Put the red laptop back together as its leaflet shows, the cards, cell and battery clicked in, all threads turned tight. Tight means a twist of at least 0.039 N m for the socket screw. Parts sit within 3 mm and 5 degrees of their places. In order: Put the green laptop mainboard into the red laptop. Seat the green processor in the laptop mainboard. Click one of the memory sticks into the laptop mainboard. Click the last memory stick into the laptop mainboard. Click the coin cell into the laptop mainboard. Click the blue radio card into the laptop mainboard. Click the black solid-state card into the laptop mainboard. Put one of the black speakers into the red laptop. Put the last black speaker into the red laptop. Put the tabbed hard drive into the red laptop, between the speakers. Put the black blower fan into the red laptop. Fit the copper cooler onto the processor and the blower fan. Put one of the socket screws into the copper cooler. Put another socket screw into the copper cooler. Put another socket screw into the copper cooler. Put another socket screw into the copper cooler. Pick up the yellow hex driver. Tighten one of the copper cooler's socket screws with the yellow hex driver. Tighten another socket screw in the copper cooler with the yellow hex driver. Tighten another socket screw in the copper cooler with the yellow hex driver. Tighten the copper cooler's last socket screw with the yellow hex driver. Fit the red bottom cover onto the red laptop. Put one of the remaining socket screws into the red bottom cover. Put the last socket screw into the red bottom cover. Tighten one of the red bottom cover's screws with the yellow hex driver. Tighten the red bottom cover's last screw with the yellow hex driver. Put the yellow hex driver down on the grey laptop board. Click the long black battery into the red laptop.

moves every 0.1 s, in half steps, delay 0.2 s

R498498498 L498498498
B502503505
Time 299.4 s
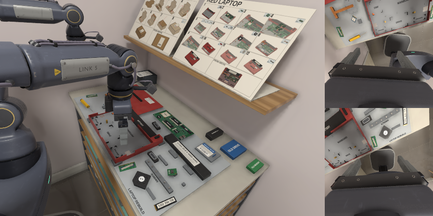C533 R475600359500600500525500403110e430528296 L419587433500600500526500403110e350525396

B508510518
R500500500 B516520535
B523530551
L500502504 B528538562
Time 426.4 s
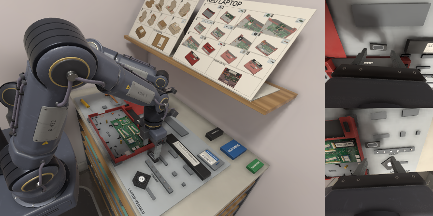C533 R500634372500600500559500419068e458528324 L505645434500600500550500413070e430564440

hold
hold
L496498500
R496498502
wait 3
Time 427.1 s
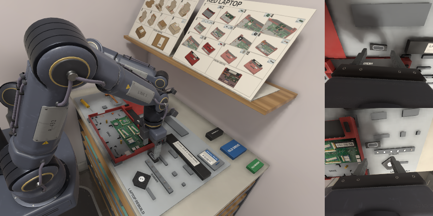C533 R500634372500600500559500419068e458528324 L505645434500600500550500413070e430564440

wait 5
L498512502
L498524504
L496530504
L498528500
L498524500
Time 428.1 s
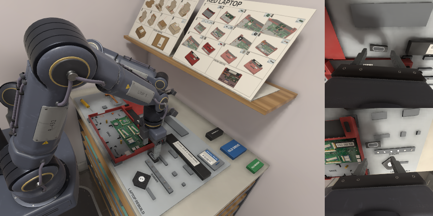C533 R500634372500600500559500419068e458528324 L505648434500600500550500413070e431565441

L498520500
hold
hold
hold
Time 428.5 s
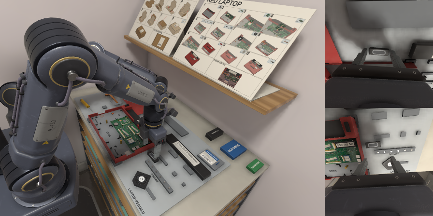C533 R500634372500600500559500419068e458528324 L505653434500600500550500413070e431567441

L498500500502502500494
hold
L498498498500500500500
L498498498500500500494
L498498500500500500500
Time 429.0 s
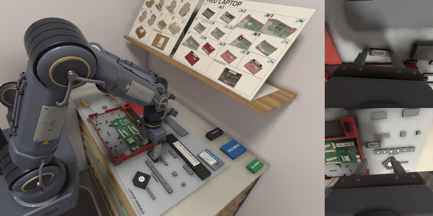C533 R500634372500600500559500419068e458528324 L505653434500600501549501413064e432567441

L496498500500500500494
hold
L498498500500500500494
hold
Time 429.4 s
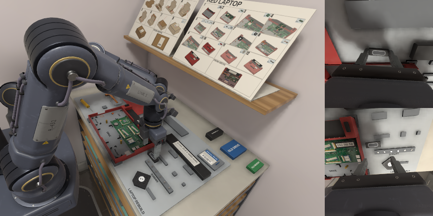C533 R500634372500600500559500419068e458528324 L505653434500600501550501413059e431567441

L498500500
hold
hold
L498476500
L496450500
